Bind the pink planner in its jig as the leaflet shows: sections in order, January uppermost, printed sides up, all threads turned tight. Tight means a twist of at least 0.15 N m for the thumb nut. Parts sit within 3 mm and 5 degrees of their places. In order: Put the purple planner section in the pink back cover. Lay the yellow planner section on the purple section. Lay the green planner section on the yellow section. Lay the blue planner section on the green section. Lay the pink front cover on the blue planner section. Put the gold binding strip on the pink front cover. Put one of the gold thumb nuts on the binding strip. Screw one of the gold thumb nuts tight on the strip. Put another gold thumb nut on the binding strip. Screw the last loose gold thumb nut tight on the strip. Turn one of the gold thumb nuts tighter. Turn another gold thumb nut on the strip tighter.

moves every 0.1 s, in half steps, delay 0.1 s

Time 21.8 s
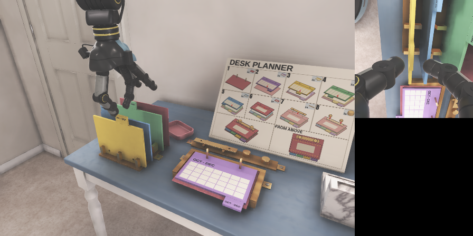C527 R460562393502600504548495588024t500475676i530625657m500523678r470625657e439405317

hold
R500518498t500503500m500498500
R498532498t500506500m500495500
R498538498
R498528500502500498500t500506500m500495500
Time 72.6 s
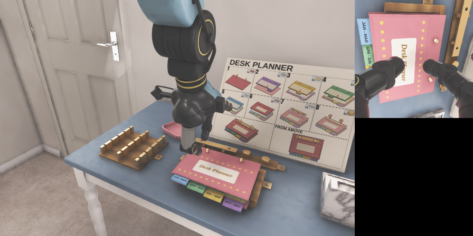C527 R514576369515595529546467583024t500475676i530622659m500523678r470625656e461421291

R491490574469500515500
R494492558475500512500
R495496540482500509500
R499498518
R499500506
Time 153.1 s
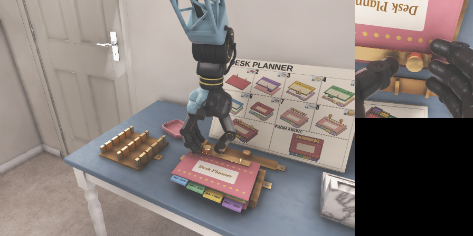C527 R522591387500600499405500532038t500468676i530529678m500530678r470529678e477450308

R502500502502408500500e518530467
R500502502500406500500e528554446
R500502498500406500500e536582425
R500502500500408500500e537606419
R500500500502416500500e531606430
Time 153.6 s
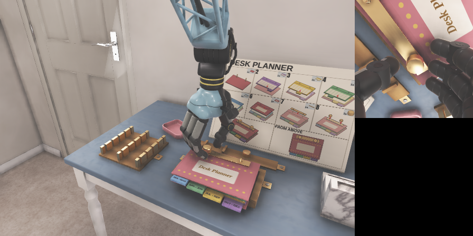C527 R522591387500600499413499451038t500468676i530529678m500530678r470529678e483463296

R500500500500448498500e517568460
hold
hold
hold
R498500500t500502500i500498500m500498500r500497500
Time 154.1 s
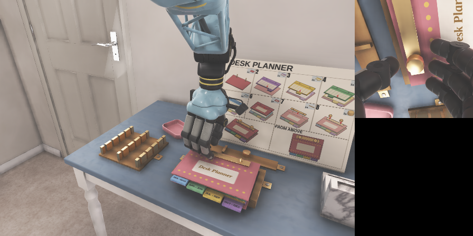C527 R522591387500600500432500427038t500468676i530529678m500530678r470529678e487477287

R496500499t500505500i500495500m500495500r500494500
R496500499500502500500t500509500i500491500m500492500r500491500
Rt500510500i500490500m500489500r500494500
R500500500500504502500t500505500i500495500m500495500r500494500
R500500502500508502500t500505500i500496500m500495500r500496500
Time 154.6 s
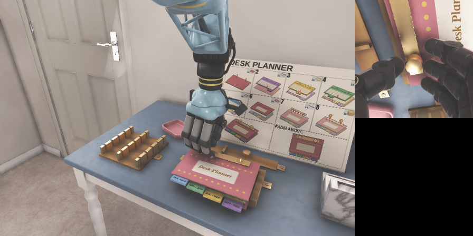C527 R521591387500600500431500428022t500476676i530520678m500522678r470522678e487477287

R500500502500522500500t500504498i500499499m500498499r500497499
R500500500500540500500t500513495i500494498m500493497r500494497
R500500500500562500500t500520491i500491496m500488495r500491496e497488504
R500500500500578500500t500517493i500493497m500489496
R500500500500586500500t500516494i500495499m500487496e496484509
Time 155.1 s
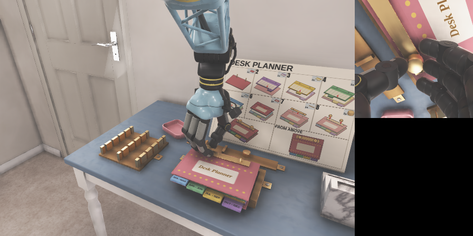C527 R521591387500600500410500455019t500481674i530513675m500523678r470513675e487475288

R498500500500588500500t500513495m500486496
R498500502500588500500r500499500e494480509
R496500501500588500500t500511496m500485495
R498500502500588500500t500509497m500485496r500500501e494480511
R498500502500588500500t500508497i500501500m500486496r500501501
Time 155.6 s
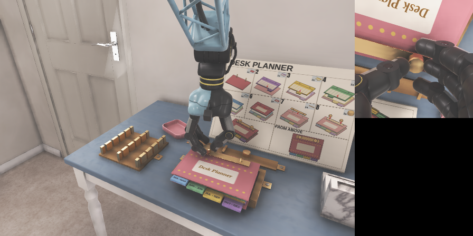C527 R522591387500600500405500532018t500482674i530510675m500523678r470510675e486470291

R498502502502590500500t500507498i500502501m500487496r500502501
R497502504502590500500t500506498i500503501m500490497r500502501e493476517
R498502502500590500500t500505499i500503501m500491498r500503501
R500502502500590502500t500505499m500490497e490476521
R498502502500592500500t500504499i500502501m500491498e490478521
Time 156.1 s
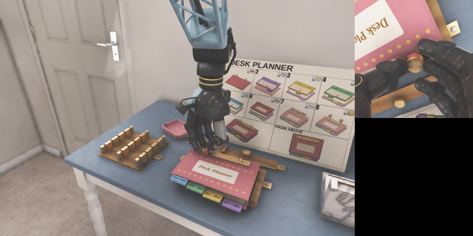C527 R521591387500600500457500590018t500481675i530513676m500522678r470512676e484463295

R498502502500592500500e481460537
R498502502500594500500r500501501
R499502504500594500500t500504499
R500504502502594500500t500504499i500501501m500493498r500502501
R500502502500594500500t500504499i500501500m500494498
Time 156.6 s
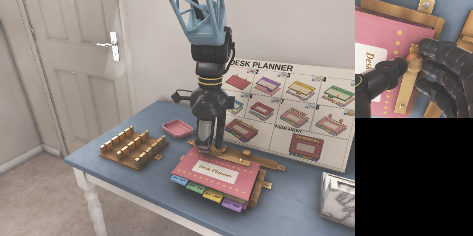C527 R521591387500600500530500595019t500480675i530514677m500521679r470514677e479454304

R498502502500596500500t500504499i500501500
R498504502500598500500t500503499i500501500e484478534
R498504502500598500500
R500502502500598500500
R500502502500598500500t500504499m500493498
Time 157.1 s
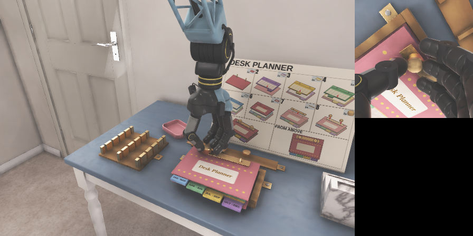C527 R521591387500600500595500531019t500479675i530515677m500522679r470515677e474447312

R500502502500600500500e479482535
R500502502500602500500t500505499i500499500m500492498r500499500
R498504502500602500500
R498502502500602500500
R500502502500604500500e476486540
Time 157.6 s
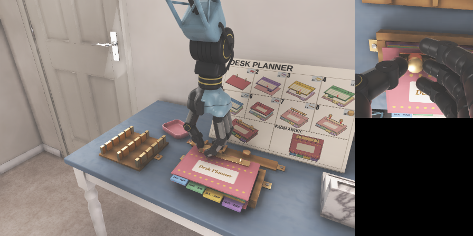C527 R521591387500600500588500453019t500480676i530515677m500522679r470515677e468441323

R500504502500606500500t500502499i500501500m500493498r500501500
R500504502500608500500t500501500
R498504502500608500500i500502500m500494498r500502500
R498504502500606500500t500501500e474494544
R498504502500606502500
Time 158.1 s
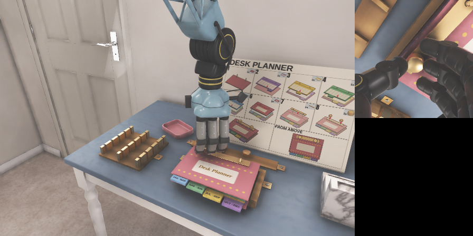C527 R521591387500600500503500400020t500480676i530516677m500523679r470516677e461438334

R498504502500606502500t500503499i500499500m500492498r500499500
R498504502500592500500t500504499m500492498
R498504502500570500500m500491498e480500531
R498504502500554500500m500493498
R498504502498550502500t500503499e477504536
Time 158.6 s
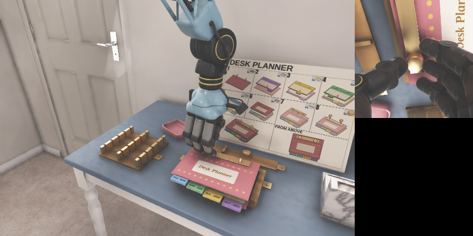C527 R522591387500600500431500427019t500480676i530515677m500522679r470515677e455437344

R496504501498546502500e463508560
R498504502500530500500t500502499
Ri500501500r500501500e483504525
hold
Rt500503499m500493498
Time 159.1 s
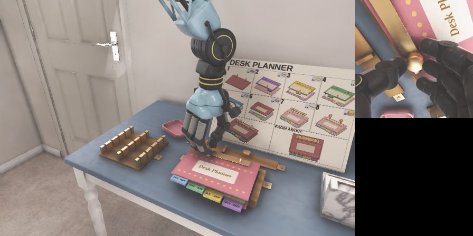C527 R522590387500600500414500449019t500479676i530515677m500522678r470515677e449437353

R498504502i500499500m500494498r500499500
Rt500501500i500499500m500498500r500499500
R498504502500496502500t500499500i500499500m500501500r500499500e496504509
R498504502500494502500i500501500r500501500e494506513
R498504502500486500500t500499500i500502500m500501500r500502500e494504513
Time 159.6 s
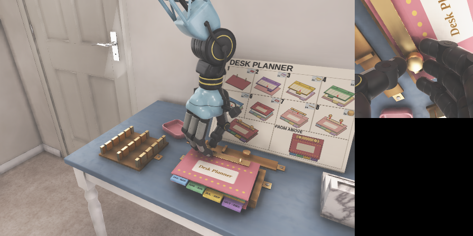C527 R522590387500600500415500448021t500478676i530515677m500523679r470515677e449438354

R498502500500466500500t500499500i500503500m500501500r500503500e494504511
R500500500500442500500t500497500i500504500m500503500r500504500
R500502500500416500500t500492500i500509501m500507500r500509501
R500500500500398500500t500489500i500511501m500508500r500511501
R498498500500390500500t500493500m500505500r500510501
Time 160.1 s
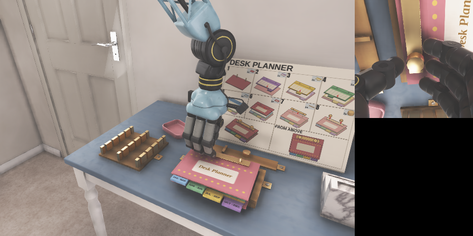C527 R521591388500600500449500414031t500474676i530522678m500528679r470521678e449438354

R498498502500390500500i500506500r500506500
R498500500502390500500m500499500e532496449
R500500498502388500500m500499499
R500500498502388500500
R498500500500390500500e532504449
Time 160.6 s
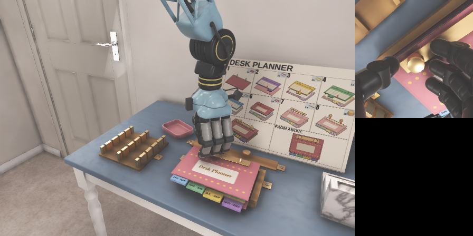C527 R521591387500600500535500406039t500468676i530529678m500531679r470529678e456437343

R498500500500392500500
R500498498502392500500
R500498498502394500500
R500500498500394500500
R500500498500396500500e529516452
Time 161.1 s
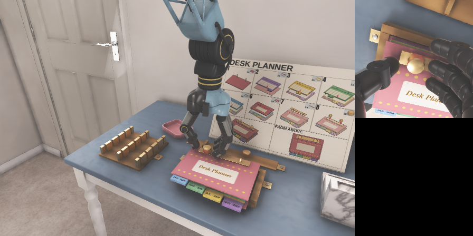C527 R521591387500600500599500486038t500468676i530529678m500530678r470529678e464439331

R500500498500398500500
R501500496500398500500
R500500498500398500500
R500500500500398500500e529524454
R502500498500400500500
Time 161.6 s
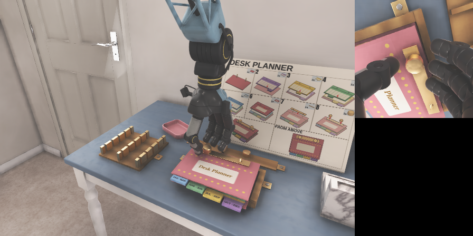C527 R521591387500600500571500571038t500468676i530529678m500530678r470529678e470443320

R500500498500402500500
R500500500500404500500
R500500500500404500500
R502502500500404502500e523534462
R502500500500404500500
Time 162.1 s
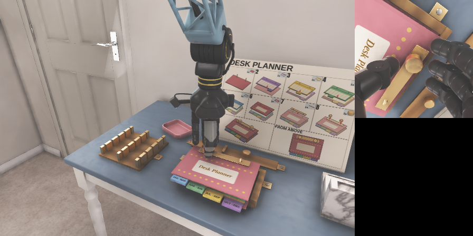C527 R521591387500600500490500600038t500468676i530529678m500530678r470529678e476448310

R500500500500406500500
R502498500500406500500
R500500500500408500500e518532471
R502502500500408500500
R500500500500408500500
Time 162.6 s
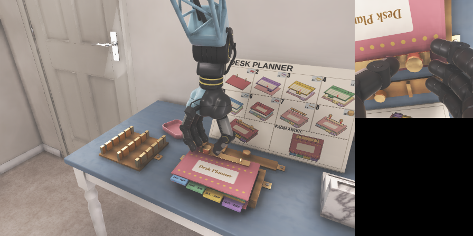C527 R521591387500600500419500559038t500468676i530529678m500530678r470529678e480456302

R500500502500410500500e513528476
R500500502500410500500
R500502498500410500500
R500500502500410498500e510526479
R498500502500410500500e517550464
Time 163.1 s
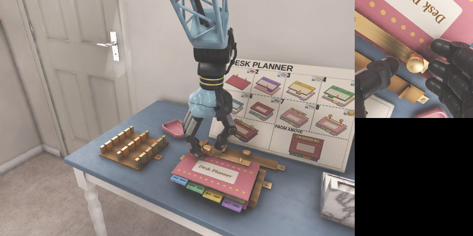C527 R521591387500600500402500482038t500468676i530529678m500530678r470529678e483463296

R500500500500408500500e524584445
R502502498500416500500e524600445
R500500498500448500500
R500500500e504526487
hold
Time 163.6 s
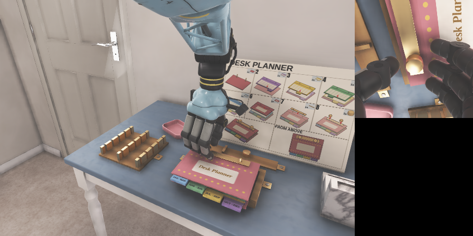C527 R521591387500600500433499426038t500468676i530529678m500530678r470529678e488480286

hold
R500500500t500503500i500498500m500499500r500498500
R498500502t500506500i500495500m500495500r500495500
R498500502500502500500t500509500i500492500m500492500r500491500
Rt500505500i500490500m500489500r500490500
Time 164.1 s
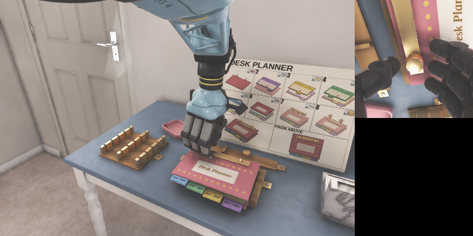C527 R521591387500600499432499426033t500471676i530527678m500528678r470527678e488481285

R500500500500504500500t500506500i500495500m500496500r500495500
R500500500500508500500t500505500i500495500r500496500
R500500500502522500500t500506498i500499499m500498499r500499499
R500500500500540500500t500513495i500495498m500493498r500495498e498492500
R500500498500562500500t500519491i500492496m500488496r500492496
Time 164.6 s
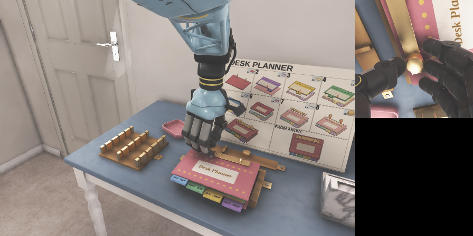C527 R521591387500600500424500435021t500478676i530519677m500523678r470519678e488480285

R500500500500578500500t500516493i500494498m500489497r500493498e497486506
R498500498500586500500t500515494i500495499m500488497r500494499
R496502497500588500500t500512496m500487496r500497500e497482508
R496502499500588500500t500508498i500500501m500488497r500500501
R496504499500588502500t500503499i500503501m500490496r500503501e497486508
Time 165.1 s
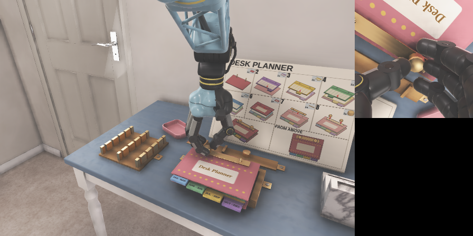C527 R522591387501600500400501500016t500484674i530511675m500523678r470510675e487476287

R496504499500588502500t500499501i500505502m500492498r500505502
R496504499500588502500t500498501i500506502m500495499r500506502e496486509
R496504499500588500500m500494498
R498504500500588500500e496484511
R498504500500588502500t500501500m500495498r500501500
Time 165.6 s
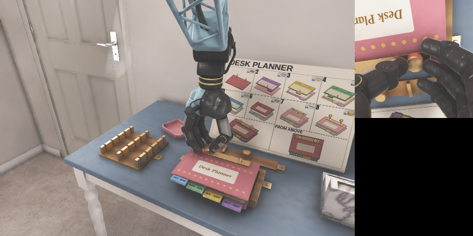C527 R521591387501600500429501570018t500480675i530517677m500522678r470516677e486470290

R498504500502588502500
R498504500500590500500m500496499e493478515
R498504500500592500500
R498504500500592502500
R496504501502590502500e483458536
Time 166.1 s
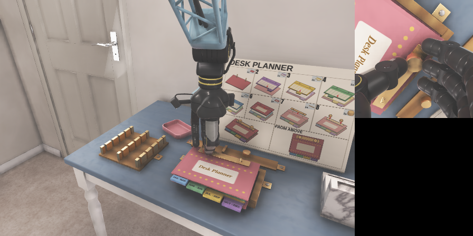C527 R521591387500600500501500600018t500480675i530518678m500521678r470517677e484465294

R496504501500592500500e469434559
R498504502500594500500
R498502502500594500500
R500502500500594500500
R498502500500596500500t500504499i500499500m500495499r500499500
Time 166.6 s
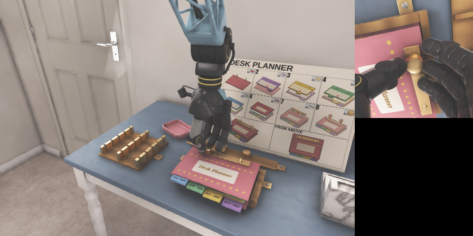C527 R521591387500600500574500567019t500479675i530518678m500522678r470517677e478452305

R498502502500598500500t500505499e481474535
R498504500500598500500i500498499m500494498r500498499
R500502500500598502500t500506498i500498499m500492498
R498502502500600500500i500498499r500498499e479480537
R498504500500600500500t500506498i500498500m500491498r500498500
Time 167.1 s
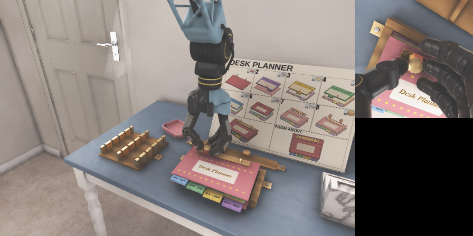C527 R521591387500600500599500486018t500481675i530516677m500522678r470515677e473445315

R498504500500602500500
R498504500500602502500
R498504502500602502500m500492498e476486542
R498504500500602502500t500504499
R498504500500604500500t500503499i500501500m500493498r500501500e476490542
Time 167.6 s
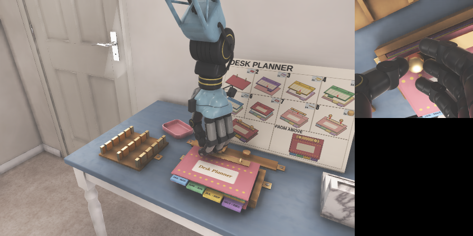C527 R521591387500600500557500418018t500481675i530515677m500523678r470514677e467440325

R498504502498606500500t500502499
R498504500500608502500i500502500r500502500
R498504502500608502500m500493498e473494546
R496504501500608500500t500504499i500501500m500492498
R496504501498596500500t500507498i500499500m500491498r500499500e474498542
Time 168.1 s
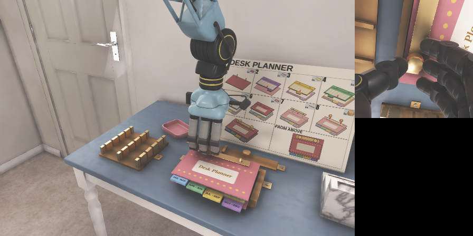C527 R521591387500600500466500406019t500480675i530516677m500522678r470515677e460438336

R496504501500558500500
R498504502
R498504500500502502500t500506498
Rm500491497
hold
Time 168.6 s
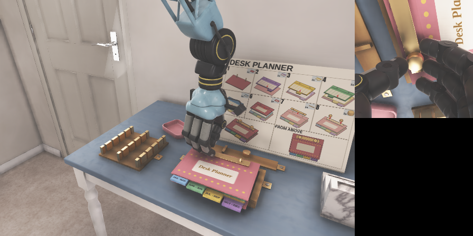C527 R521591387500600500428500431018t500480675i530515677m500522678r470514677e457437342

Rt500504499m500494498
Rt500501500m500499500e496502509
Rt500499500i500501500m500501500r500501500
hold
Rt500499500i500502500m500501500r500502500
Rt500499500i500502500m500501500r500502500
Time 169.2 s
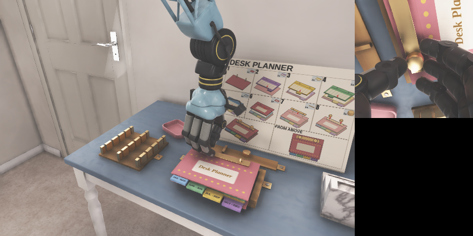C527 R521591387500600500428500431020t500479676i530515677m500523678r470514677e456437343

Rt500496500i500504500m500504500r500504500
Rt500491500i500509501m500508500r500510501
R500500500t500487500i500512501m500508500r500513501
Rt500491500m500505500
Rt500496500m500501500
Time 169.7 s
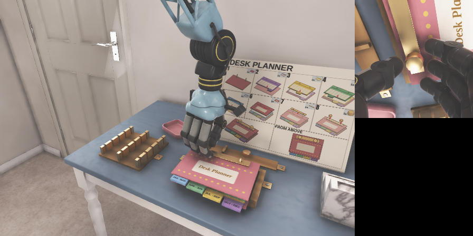C527 R521591387500600500428500430035t500472676i530524678m500530678r470523677e456437343

Rm500499500
Ri500501500
R500496500i500501500r500501500e492496509
R500490500e485492514
R500478502500496500500e479486514
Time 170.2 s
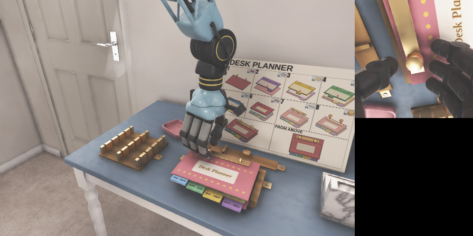C527 R521591387500600500429500430040t500467676i530530678m500530678r470530678e456437343

R502470500500486500500e477482514
R509468504500462500500e484486509
R515476505500436500500
R521490506500414500500
R524498504500400498500
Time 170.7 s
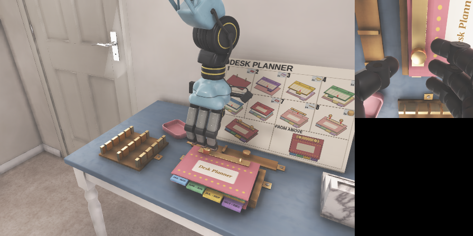C527 R523584388500600500455500411040t500467676i530530678m500530678r470530678e453434345

R523502508500396498500
R523500508500396500500e538522458
R525500509500396500500e540524457
R525500507500398500500e538526458
R523500508502400500500
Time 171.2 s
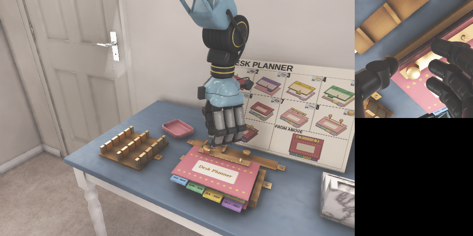C527 R529585390500600499545499411040t500467676i530530678m500530678r470530678e461439336

R521502508502402500500
R523502506502404500500
R521500508500404500500
R521500508500404500500e528532467
R523500506500406500500e528534467
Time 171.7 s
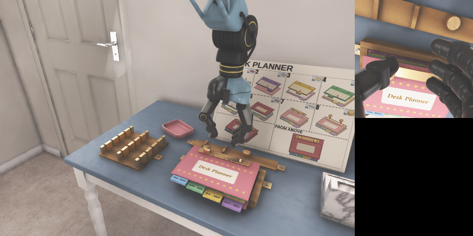C527 R535585392500600499597500478040t500467676i530530678m500530678r470530678e469446327

R523502506502408500500e528536469
R521500508502408498500e525532474
R519502508500408500500e523536476
R521500508500408500500
R521502506500408500500
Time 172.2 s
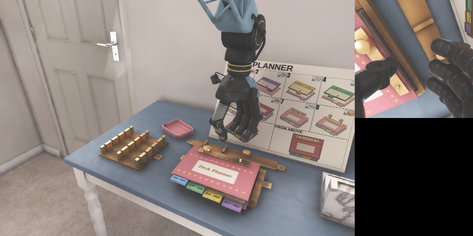C527 R540585394500600500587500550040t500467676i530530678m500530678r470530678e476455320

R521500506500410498500
R519500506500412498500
R519502508500412500500e515536484
R519502508500414500500e517540487
R519502506500414500500e514538490
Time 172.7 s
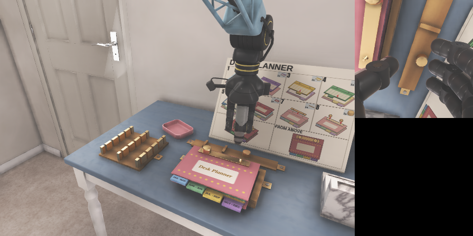C527 R546585396500600500516500599040t500467676i530530678m500530678r470530678e480463316

R519500506500414500500e511534494
R519500508500414500500e511536496
R521502508500416498500
R519504508500418498500
R517504507500420500500
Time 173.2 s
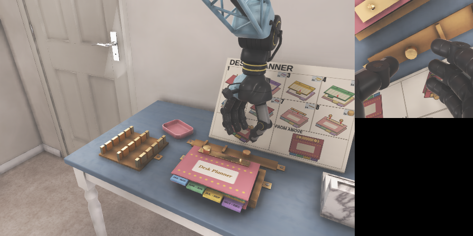C527 R551585397500600500449500586040t500467676i530530678m500530678r470530678e483473315

R515514507500430500500
R511528504500446500500
R506540503500468498500
R504546501e506536501
R500540500e504528499
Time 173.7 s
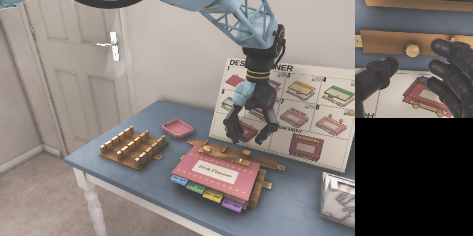C527 R554592399500600500412500547040t500467676i530530678m500530678r470530678e484481316

R500530498
R500512500
hold
hold
hold
R498512500
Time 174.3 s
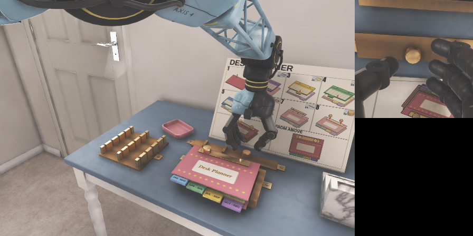C527 R554597399500600500412500547040t500467676i530530678m500530678r470530678e485485317

R498524498
R498532498
R500526500502500500500
R500518500
R500512500
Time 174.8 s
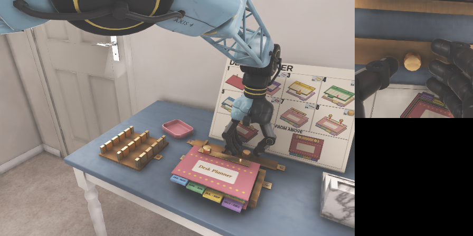C527 R554602399500600500412500547040t500467676i530530678m500530678r470530678e485488317

R500506500
hold
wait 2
Rt500504500i500497500m500496500r500497500
Rt500507500i500493500m500492500r500494500
Rt500510500i500490500m500494500r500490500
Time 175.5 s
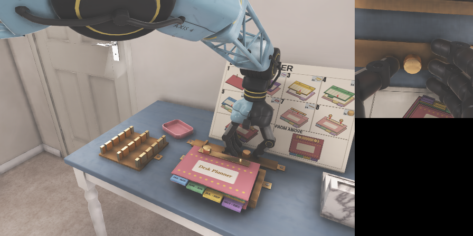C527 R554604399500600500412500547039t500468676i530530678m500530678r470530678e485489317

Rt500505500i500495500m500494500r500496500
Rt500505500i500495500m500495500r500495500
Rt500502500i500499500m500498500r500499500
Rt500506498i500497499m500496498r500497499
Rt500510497i500496499m500495498r500496499
Rt500511496i500495499m500493498r500495499
